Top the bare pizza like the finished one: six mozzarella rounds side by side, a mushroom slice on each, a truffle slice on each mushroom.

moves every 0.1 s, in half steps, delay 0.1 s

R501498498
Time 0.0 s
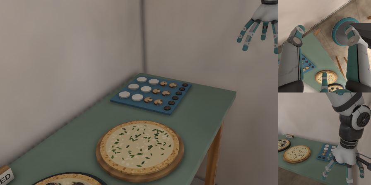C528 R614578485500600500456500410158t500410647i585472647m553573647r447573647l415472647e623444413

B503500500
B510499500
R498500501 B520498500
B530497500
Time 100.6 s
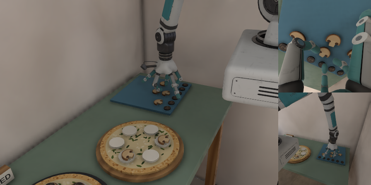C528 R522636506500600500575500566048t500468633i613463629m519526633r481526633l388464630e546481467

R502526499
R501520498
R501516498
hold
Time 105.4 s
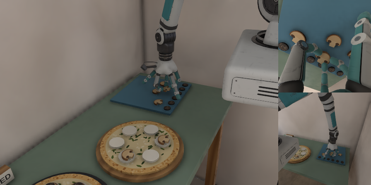C528 R522634506500600500573500568031t500476633i610464632m514518633r486519633l393465634e546481467

R493464454500478500500
R488466433500476500500
R485472415500476500500
R483480403500476500500
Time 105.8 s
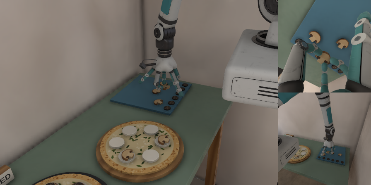C528 R520627495500600500561500579031t500476633i610464632m514518633r486519633l393465634e545473461

R481484395500476500500
R480488391500476500500
R480492391498476501500
R481496393498476501500
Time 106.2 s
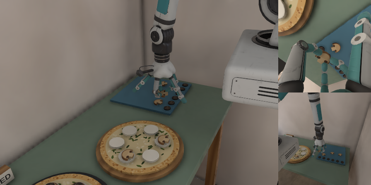C528 R515624469500600500543500590031t500476633i610464632m514518633r486519633l393465634e538465446

R481496393498474501500
R480498391498476501500
R480498391500476500500
R481500393500476500500
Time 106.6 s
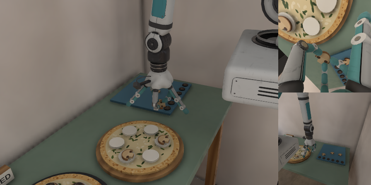C528 R511624448500600500528500596031t500476633i610464632m514518633r486519633l393465634e533463437

R481502393498476501500
R481506393498476501500
R481508393498476501500
R481512393498476501500
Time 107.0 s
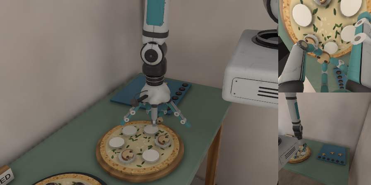C528 R506625424500600500509499600031t500476633i610464632m514518633r486519633l393465634e525462421

R482516397498476501500
R484522411500476500500
R486526429501476502500
R493530452499480502500
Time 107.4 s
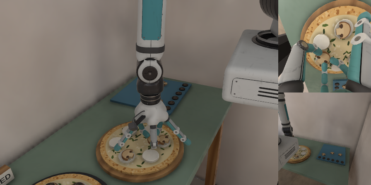C528 R502629403501600501491499600031t500476633i610464632m514518633r486519633l393465634e519466404

R496528472498484501500
R499522488498488501500
R501516496500492500500
R502510499500496500500
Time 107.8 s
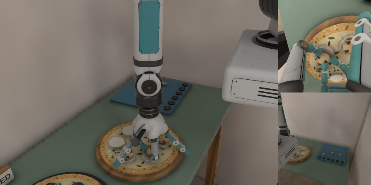C528 R501635398500600500480500598031t500476633i610464632m514518633r486519633l393465634e514471398

R502504499
R502500499
hold
R502500501
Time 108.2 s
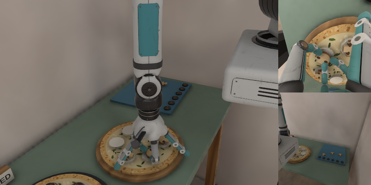C528 R501636397500600500478500598031t500476633i610464632m513518633r486519633l393465634e513473398

hold
Rl496499497
R502498501t500499500i500500499m501501500r500501500
R502496501t500495500i502499498m503505500r497504500
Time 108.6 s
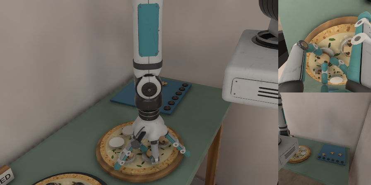C528 R501636397500600500478500598031t500476632i610465632m514519632r486519633l391465632e513473398

R502492501t500492500i503499497m505507500r495507500l497499497
R502486501500498500500
R504472507500492500500l498499498
R507462517500486500500
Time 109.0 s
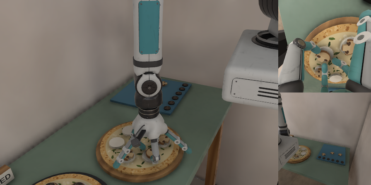C528 R501633398500600500476500597047t500469632i613464629m518525633r481525633l388464630e515470398

R509458539498482501500
R511458563498478501500
R513464586500478500500
R519474598500478500500
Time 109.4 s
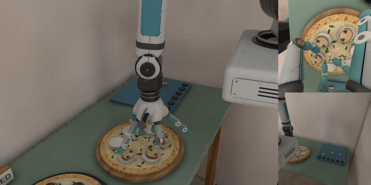C528 R502626408500600500463500593048t500468632i613464629m518525633r481526633l387463629e521464405

R519482605500476500500
R519486607502476499500
R519490607502478499500
R519492607501478502500
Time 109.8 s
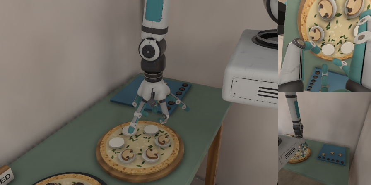C528 R506622434500600499446501584048t500468632i613464629m518525633r481526633l387463629e529460425

R519494607501478502500
R519494607502476499500
R517496607502476499500
R519498607502478499500
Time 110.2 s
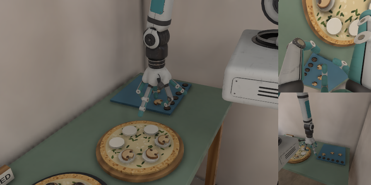C528 R510621454500600499434500575048t500468632i613464629m518526633r481526633l387463629e534461435

R519500607502478499500
R519500607502478499500
R519500607502478499500
R519500607502478499500
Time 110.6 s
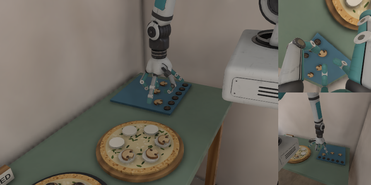C528 R514621478500600499422500563048t500468632i613464629m518526633r481526633l387463629e540464447

R519502605502478499500
R519504605502478499500
R519508605500478500500
R519510605500478500500
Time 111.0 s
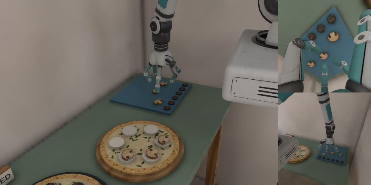C528 R517622501500600499413500549048t500468632i613464629m518526633r481526633l387463629e545470458

R518514603502478499500
R517518599502478499500
R515526585502478499500
R512530567502478501500
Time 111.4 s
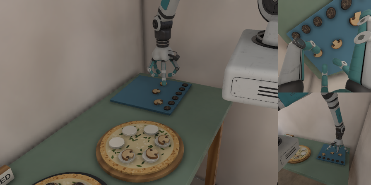C528 R521626524500600499406500533048t500468632i613464629m518526633r481526633l387463629e549480468

R507530542502482501500
R504526522502486499500
R502518506502492499500
R500510500502496499500
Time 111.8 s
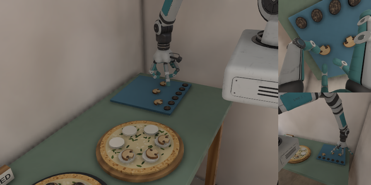C528 R522633532500600500402500521048t500468632i613464629m518526633r481526633l387463629e550490474

hold
hold
R501498498501500502500
hold
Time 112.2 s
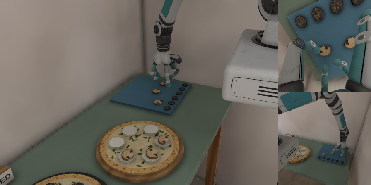C528 R522634532500600500402500520048t500468632i613464629m518526633r481526633l387463629e550491475

hold
R499516498
R499534498
R499536498
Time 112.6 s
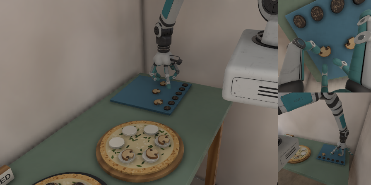C528 R522636532500600500402500520048t500468632i613464629m518526633r481526633l387463629e550492475

R499526498
R501518498
R501514498
hold
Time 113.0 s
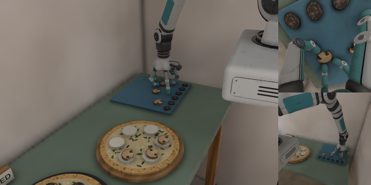C528 R522642532500600500402500520048t500468632i613464629m518526633r481526633l387463629e549498477

hold
Rt500501500m499499500r501499500
Rt500504500m497496500r503496500
Rt500508500m495494500r505493500
Rt500510501m494492501r506491501
Rt500505501m497497501r503496501
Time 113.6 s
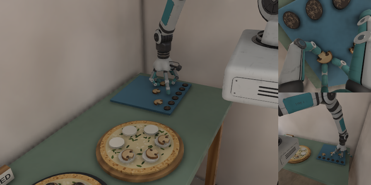C528 R522643532500600500402500520039t500473632i613464629m516522632r484522632l387463629e549498477

Rm497496500r503496500
Rt500501499i499500501m499498499r501498499l501500501
Ri498501502l502500502
Ri497501503
Ri497501503
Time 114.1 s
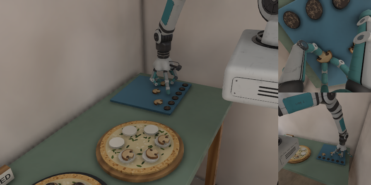C528 R522642532500600500402499520032t500476633i612464630m514519633r486519633l388463630e549498477

Rl501501501
Ri499500500
hold
Rl501500501
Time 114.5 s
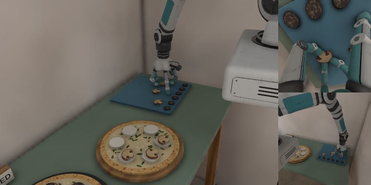C528 R522642532500600500402499520032t500476633i609465632m514519633r486519633l390464632e549498477

hold
R501500498
R501498498
hold
R501496498l499500499
hold
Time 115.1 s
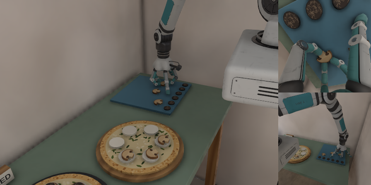C528 R522642532500600500402500520032t500476633i607465634m514519633r486519633l390464632e549498477

R501496498
hold
R501496498
hold
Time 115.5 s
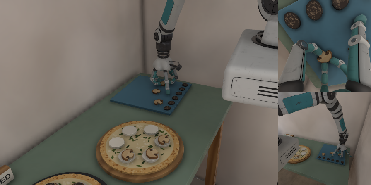C528 R522642532500600500402500520032t500476633i606466635m514519633r486519633l392465633e549498477

R501496498
R502494499
hold
R499496498r501499499
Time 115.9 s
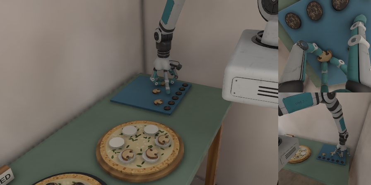C528 R522641532500600500402500520031t500476633i606466635m514519633r486518633l392465634e549497477

R499496498
R501494498
R501492498
R501488498
R501486498
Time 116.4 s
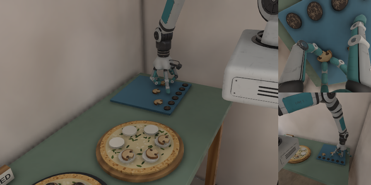C528 R522640532500600500402500520031t500476633i606466635m514519633r486518633l392465634e549496476

R501480498
R501476498
hold
R501494498
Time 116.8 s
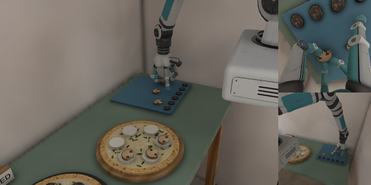C528 R522636532500600500402500520031t500476633i606466635m514519633r486518633l392465634e550493475

hold
hold
R499486496500494500500
R497474490500488500500
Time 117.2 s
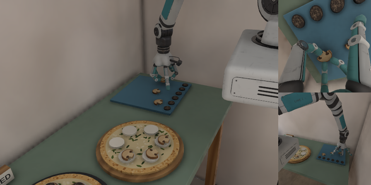C528 R522636532500600500402500519031t500476633i606466635m514519633r486518633l392465634e550493475

R491466475500480500500
R486464458500474500500
R479466439500472500500
R472472421500472500500l498499498
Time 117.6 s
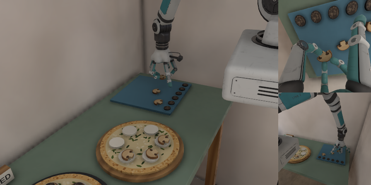C528 R519629526500600500400500503031t500476633i606466635m514519633r486518633l392465634e549486472

R464480408500472500500
R462484402500472500500
R464488400500472500500
R463492398498472501500
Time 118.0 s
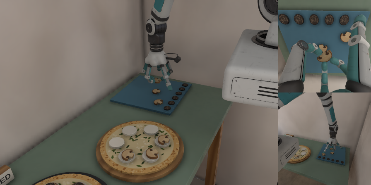C528 R511625506500600501402500481031t500476633i606466635m514519633r486518633l392465634e544477463

R461494399498472501500
R462496401500472500500
R462498401500472500500
R464500400498472501500
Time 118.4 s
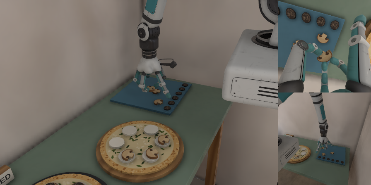C528 R503624484500600501408500461031t500476633i606466635m514519633r486518633l392465634e537471452

R464500400498470501500
R464502400498470501500
R462504401498472501500
R462506402500472500500
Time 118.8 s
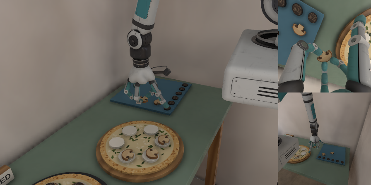C528 R494625462500600500419500441031t500476633i606466635m514519633r486518633l392465634e529469441

R464512402500472500500
R465516404498472501500
R469522417498472501500
R476526436498472501500
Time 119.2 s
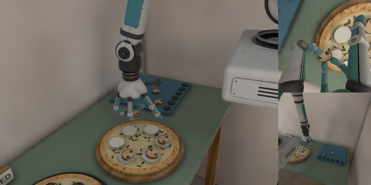C528 R485629439501600500435501424031t500476633i606466635m514519633r486518633l392465634e519471426

R486528456499476502500
R493528475499482502500
R497522488500488500500
R499514496500492500500
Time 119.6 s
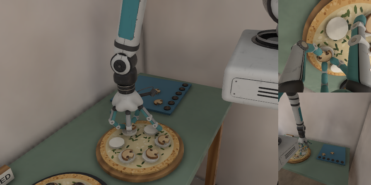C528 R482635432500600500447500415031t500476633i606466635m514519633r486518633l392465634e514476422

R502508499500494500500
R504504501
R502502501
hold
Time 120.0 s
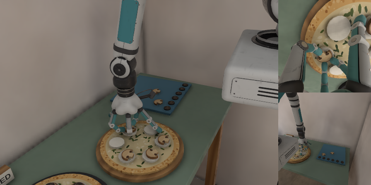C528 R482636431500600500450501414031t500476633i606466635m514519633r486518633l392465634e514477422

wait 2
R502498501i502499498m500500499r500500499l497499497
R502496501t500497500m502503500r498503500l496499496
R502492501t500493500m504506500r496506500
R502486501t500493499i505499496m504506500r495507500
